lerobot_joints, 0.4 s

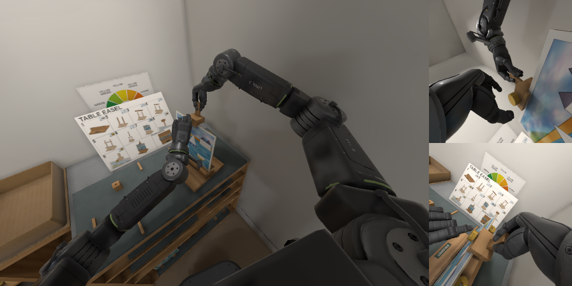R joints 86 40 -68 82 -97 70 -161, 625 -148 341, -9 18 -98, 91 42 -1, 4, tips 11 30 104, 19 45 105, 3 49 106, -11 41 103, -23 43 92. L joints 41 13 -64 101 122 45 -112, 585 -83 310, 95 -18 -27, -19 36 -91, 29, tips 13 -10 104, 12 -68 105, 5 -37 62, -8 -34 55, -18 -33 50. Torso joints 775. Base. Head -20 45. Camera 131 -30 648, 66 -25 -71, -35 -94 0
{"right_j1.pos": 85.5, "right_j2.pos": 40.0, "right_j3.pos": -68.1, "right_j4.pos": 81.8, "right_j5.pos": -96.9, "right_j6.pos": 70.0, "right_j7.pos": -160.8, "right_grip.pos": 5, "right_thumb_x.pos": 11.4, "right_thumb_y.pos": 30.2, "right_thumb_z.pos": 103.5, "right_index_x.pos": 19.1, "right_index_y.pos": 45.0, "right_index_z.pos": 105.2, "right_middle_x.pos": 2.5, "right_middle_y.pos": 49.0, "right_middle_z.pos": 105.6, "right_ring_x.pos": -10.9, "right_ring_y.pos": 40.7, "right_ring_z.pos": 102.6, "right_little_x.pos": -22.8, "right_little_y.pos": 42.6, "right_little_z.pos": 91.9, "left_j1.pos": 41.3, "left_j2.pos": 13.5, "left_j3.pos": -63.6, "left_j4.pos": 101.1, "left_j5.pos": 121.8, "left_j6.pos": 44.7, "left_j7.pos": -111.6, "left_grip.pos": 36, "left_thumb_x.pos": 12.7, "left_thumb_y.pos": -10.5, "left_thumb_z.pos": 104.3, "left_index_x.pos": 12.4, "left_index_y.pos": -67.7, "left_index_z.pos": 105.2, "left_middle_x.pos": 5.3, "left_middle_y.pos": -36.5, "left_middle_z.pos": 62.1, "left_ring_x.pos": -8.3, "left_ring_y.pos": -33.8, "left_ring_z.pos": 55.4, "left_little_x.pos": -18.1, "left_little_y.pos": -33.0, "left_little_z.pos": 49.7, "t1.pos": 775.3, "forward.pos": 0.0, "left.pos": 0.0, "turn_left.pos": 0.0, "pan.pos": -20.5, "tilt.pos": 45.0}

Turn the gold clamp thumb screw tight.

{"right_j1.pos": 85.4, "right_j2.pos": 39.9, "right_j3.pos": -68.1, "right_j4.pos": 81.7, "right_j5.pos": -96.8, "right_j6.pos": 69.9, "right_j7.pos": -160.8, "right_grip.pos": 0, "right_thumb_x.pos": 15.4, "right_thumb_y.pos": 43.2, "right_thumb_z.pos": 99.5, "right_index_x.pos": 17.3, "right_index_y.pos": 37.1, "right_index_z.pos": 102.1, "right_middle_x.pos": 3.9, "right_middle_y.pos": 42.8, "right_middle_z.pos": 103.4, "right_ring_x.pos": -10.9, "right_ring_y.pos": 40.7, "right_ring_z.pos": 102.6, "right_little_x.pos": -22.8, "right_little_y.pos": 42.6, "right_little_z.pos": 91.9, "left_j1.pos": 38.1, "left_j2.pos": 3.0, "left_j3.pos": -60.3, "left_j4.pos": 99.4, "left_j5.pos": 124.3, "left_j6.pos": 61.7, "left_j7.pos": -113.7, "left_grip.pos": 36, "left_thumb_x.pos": 12.6, "left_thumb_y.pos": -10.7, "left_thumb_z.pos": 104.3, "left_index_x.pos": 12.4, "left_index_y.pos": -67.6, "left_index_z.pos": 105.2, "left_middle_x.pos": 5.3, "left_middle_y.pos": -36.8, "left_middle_z.pos": 61.7, "left_ring_x.pos": -8.4, "left_ring_y.pos": -33.8, "left_ring_z.pos": 55.4, "left_little_x.pos": -18.0, "left_little_y.pos": -33.0, "left_little_z.pos": 49.8, "t1.pos": 776.1, "forward.pos": 0.0, "left.pos": -0.2, "turn_left.pos": 0.0, "pan.pos": -20.5, "tilt.pos": 45.0}
